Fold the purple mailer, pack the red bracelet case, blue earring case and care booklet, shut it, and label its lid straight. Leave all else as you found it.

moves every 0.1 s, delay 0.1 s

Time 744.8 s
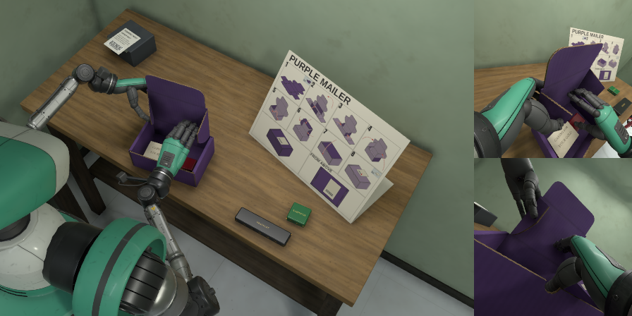C557 R457806463531559574522420555096t515489623i521606624m504605625r487606622l472604602e473784337 L439790477554567449431500427049t514486624i520420625m504422625r488424622l473422610e348768416

Rt504485494 L503500499499491500500t501491499i501507499m500504500r500503500l500503500
Rm500505500 L503500500500490499500t501491499i501508499m500504500r500503500l500503500
Rt504486494m499505499 L503500501500490499500t501490499i501510499m500505500r500504500l500504500
Rt504487495 L503500501500490500500t501490499i500510499m500505500r500504500l500504500
L502500501500490500500t500490498i500511499m500506499r500504500l500504500
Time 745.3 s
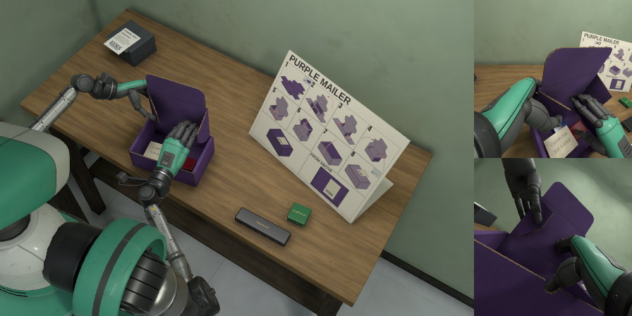C557 R457806463531560574522420555096t515489623i521606624m504605626r487606622l472604602e473784337 L440790477562567459445500417035t514477624i521426625m504427625r488429622l472427610e345772412

Rt504487495m499505499 L502500501500491500500t500490498i500511498m500507499r500504500l500504500
L502499502500491500500t500490498i500511498m500507499r500504500l500504500
L502500502500492500500t501490498i500511498m500507499r500504500l500504500
Rm499505499 L501500502500493499500t501490497i500511497m500507498r500505499l500504500
Lt500490497i500511497m500508498r500505498l500504500
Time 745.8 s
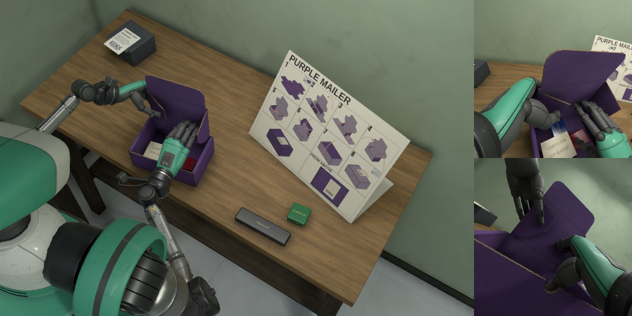C557 R457806463531560574522420555096t515489624i521606624m504606626r487606622l472604602e473784336 L442790478567567470459500409017t515467622i521435624m504435624r488435622l472434610e344774408

Rt504486494m499506499 L500499501500498500500t500491497i500511497m500508498r500505498
Lt500492498i500511497l500502500
Lt500492498i499511497m501507498l500503500
Rt504487494 Lt500490497i499511497m501507498
Lt500489496i499512496m501508497r501503499l500503500
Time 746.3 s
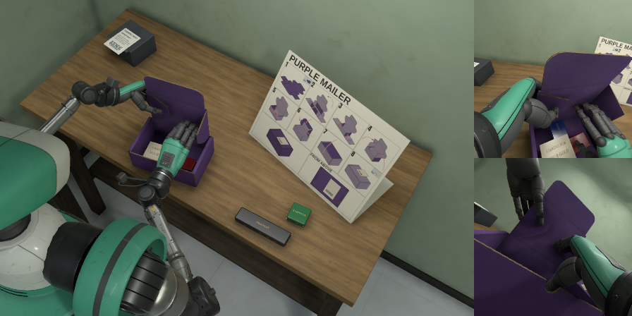C557 R457806463531559574522419555096t515489623i521606624m505605625r487606622l472604602e473784336 L442790479569567472462500407005t515460621i521441624m504440624r487439621l472439610e344775408

Rm498507499 Lt500491497i500510497m500506498r500502500
L499499499500502500500t500497499i500503499m500502499r500501500l500500499
Rt504487495 L498499499500505499500t500499500i500500499m499500500r499500500l500499500
Rm498508499 L498500499500506499500t500501500i500499500m500499500r500499500l500498500
R502505501 L498500500499506500500t500500499i500502499m500501499r500500499l500499500
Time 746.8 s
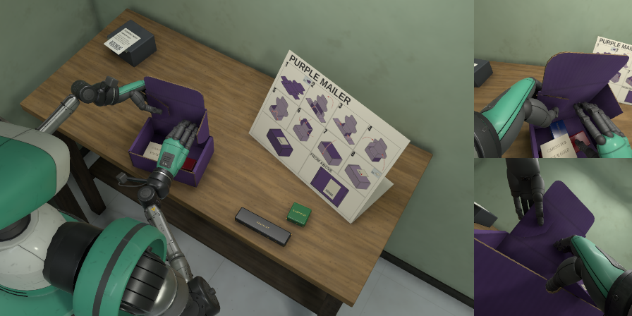C557 R457806463531559575522419555096t515490623i521606624m505605625r487606622l472604602e473784336 L441790479568567470459501409006t514460622i520439625m504439625r487439621l472440609e344774408

R502505501500501501500t504488495 L498500500499506501500t500500499i500502499m501501499r500500499l500499500
Rm497508499 L498500500500506500500t500501500i500501499m500500499r500498500l500497500
Rt504488495 L497500500500506500500t500509501i500496499m500494499r500492500l500491500
L496500500500506500500i500499499m500497499r501494500
L496500501500506500500t501515502i500494500m500492500r500492500l500490500
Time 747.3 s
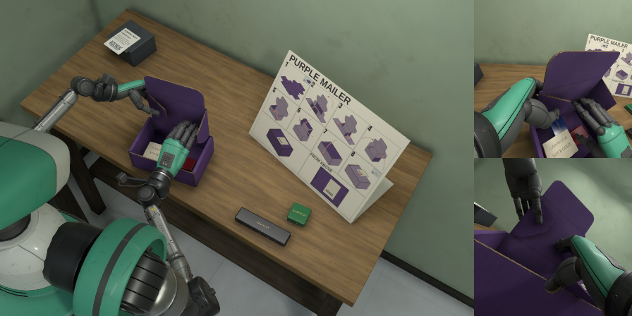C557 R457806463531559575522419555096t515489623i521606624m504606626r487606622l472604602e473784336 L440790478564567462449500414018t514466622i521432625m504434625r487435621l472435610e344772411

Rm498507498 L495500502500506500500t501512502m500495500r500496501l500494500
Rm499506498 L495500502500506500500t501515501i501494500m500491500r500494501l500492500
L495501502500507500500t501510500m500497500l500496500
Rt503489495m500503499 L495501502500507500500t501511500i501495500m500496501r500494500l500494500
Rm501502500 L494500502500506500500t501504500i500495500m500497501r500495500l500495500
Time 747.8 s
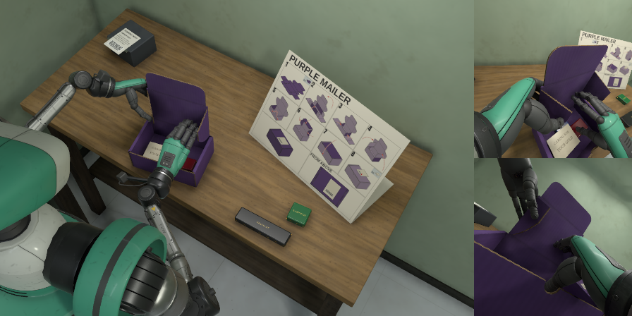C557 R457806463531559574523420555096t516489623i521606624m502610624r487606622l472604602e473784337 L438790478559567455439500421049t515486624i521421625m504423625r488425622l472422610e345770414

Rt502490496m501501500 L489500505500504500500t500499500i500495500m500496500r500495500l500495500
Rm501500500 L483498509500503501500i499497500
Rt501491496m501499500 L478490510502500503500t499497500i499500500
Rm501498501 L476480509505496506500t500496500i500503500m500502500r500502500l500501500
Rm500497501 L479470504507493510500t500497500i500505500r500502500l500503500
